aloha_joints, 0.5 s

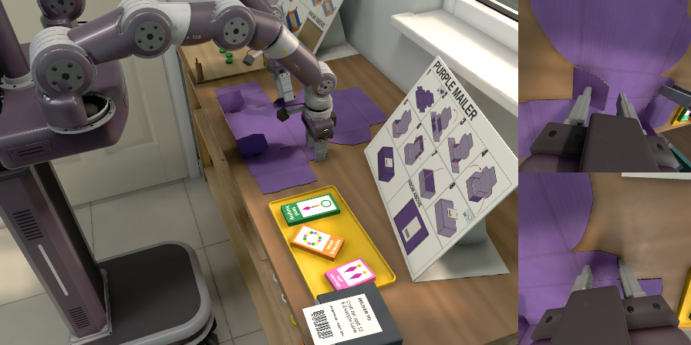R joints -4 78 10 51 8 41 -1, 581 -129 15, 1 9 -100, -1 -100 -9, 49. L joints -1 76 0 67 34 37 -28, 585 103 52, 7 -34 -94, -3 -94 34, 48. Torso joints 733. Base. Camera 179 -1038 793, 20 74 -65, 95 -31 -7
[-0.020, 1.326, 0.004, 1.170, 0.596, 0.641, -0.480, 0.51, -0.078, 1.360, 0.177, 0.886, 0.137, 0.708, -0.012, 0.52, 0.733, 0.000, 0.000, 0.000]

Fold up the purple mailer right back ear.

[0.056, 1.147, 0.002, 1.327, 0.211, 0.684, -0.240, 0.82, -0.077, 1.367, 0.178, 0.882, 0.158, 0.702, -0.029, 0.51, 0.732, 0.000, 0.000, 0.000]
